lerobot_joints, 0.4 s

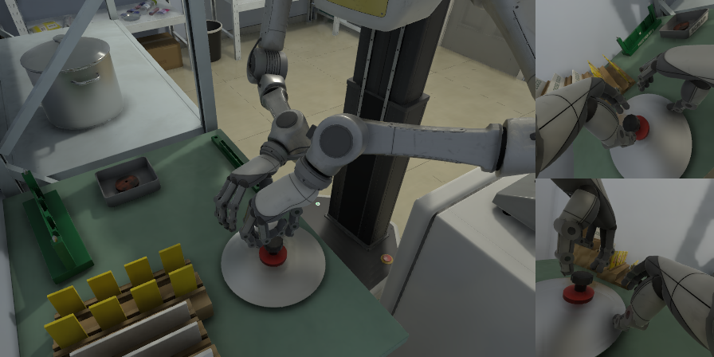R joints 18 0 -64 78 -52 -54 101, 551 168 887, 47 34 -81, 87 -7 48, 61, tips 12 13 133, 25 90 136, 6 89 135, -11 90 131. L joints 24 60 -54 121 25 -56 51, 547 254 928, -2 0 -100, -94 34 1, 47, tips 13 -19 134, 25 -82 136, 7 -82 135, -11 -43 71. Torso joints 865. Base. Camera 841 613 1476, -46 -59 -66, -78 62 0
{"right_j1.pos": 17.9, "right_j2.pos": 0.0, "right_j3.pos": -64.1, "right_j4.pos": 78.3, "right_j5.pos": -51.8, "right_j6.pos": -53.6, "right_j7.pos": 101.0, "right_grip.pos": 59, "right_thumb_x.pos": 12.4, "right_thumb_y.pos": 12.6, "right_thumb_z.pos": 133.2, "right_index_x.pos": 24.6, "right_index_y.pos": 89.9, "right_index_z.pos": 135.6, "right_middle_x.pos": 6.4, "right_middle_y.pos": 89.4, "right_middle_z.pos": 135.3, "right_ring_x.pos": -11.2, "right_ring_y.pos": 90.3, "right_ring_z.pos": 131.3, "left_j1.pos": 23.7, "left_j2.pos": 59.8, "left_j3.pos": -54.3, "left_j4.pos": 121.0, "left_j5.pos": 25.0, "left_j6.pos": -55.6, "left_j7.pos": 50.7, "left_grip.pos": 45, "left_thumb_x.pos": 13.4, "left_thumb_y.pos": -19.3, "left_thumb_z.pos": 134.0, "left_index_x.pos": 25.4, "left_index_y.pos": -82.3, "left_index_z.pos": 135.6, "left_middle_x.pos": 7.1, "left_middle_y.pos": -81.7, "left_middle_z.pos": 134.8, "left_ring_x.pos": -10.8, "left_ring_y.pos": -43.3, "left_ring_z.pos": 71.0, "t1.pos": 865.4, "forward.pos": 0.0, "left.pos": 0.0, "turn_left.pos": 0.0}

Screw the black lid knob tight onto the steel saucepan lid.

{"right_j1.pos": 18.0, "right_j2.pos": -0.1, "right_j3.pos": -64.2, "right_j4.pos": 77.4, "right_j5.pos": -52.5, "right_j6.pos": -53.4, "right_j7.pos": 101.7, "right_grip.pos": 64, "right_thumb_x.pos": 11.4, "right_thumb_y.pos": 6.6, "right_thumb_z.pos": 134.2, "right_index_x.pos": 24.6, "right_index_y.pos": 89.9, "right_index_z.pos": 135.6, "right_middle_x.pos": 6.4, "right_middle_y.pos": 89.4, "right_middle_z.pos": 135.4, "right_ring_x.pos": -11.3, "right_ring_y.pos": 90.1, "right_ring_z.pos": 131.3, "left_j1.pos": 19.2, "left_j2.pos": 40.9, "left_j3.pos": -48.3, "left_j4.pos": 118.2, "left_j5.pos": 4.1, "left_j6.pos": -93.5, "left_j7.pos": 84.8, "left_grip.pos": 45, "left_thumb_x.pos": 12.9, "left_thumb_y.pos": -19.0, "left_thumb_z.pos": 134.1, "left_index_x.pos": 25.4, "left_index_y.pos": -81.9, "left_index_z.pos": 135.6, "left_middle_x.pos": 7.1, "left_middle_y.pos": -81.7, "left_middle_z.pos": 134.8, "left_ring_x.pos": -10.8, "left_ring_y.pos": -43.2, "left_ring_z.pos": 70.3, "t1.pos": 865.2, "forward.pos": -0.1, "left.pos": -0.1, "turn_left.pos": 0.0}
